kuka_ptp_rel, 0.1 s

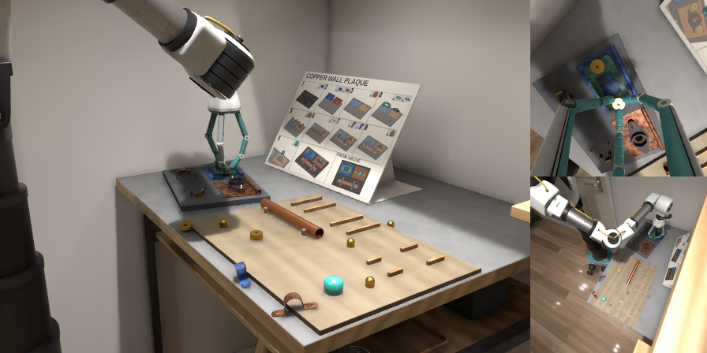R joints 51 11 -69 81 51 -93 147, 580 20 45, 0 0 -100, 8 -100 0, 19, tips 0 -15 199, 14 6 199, -13 9 199. Torso joints 478. Base. Camera -274 -927 406, 69 66 -29, 69 -73 -1

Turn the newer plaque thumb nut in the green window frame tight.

PTP_REL {A1 -0.13, A2 0.08, A3 0.17, A4 0.31, A5 -0.19, A6 -0.13, A7 1.09}
GRIP(5.0)
SET_thumb({thumb_x 0.0, thumb_y -6.8, thumb_z 2.0})
SET_index({index_x 10.4, index_y 0.8, index_z 3.0})
SET_middle({middle_x -8.6, middle_y 6.5, middle_z 3.0})
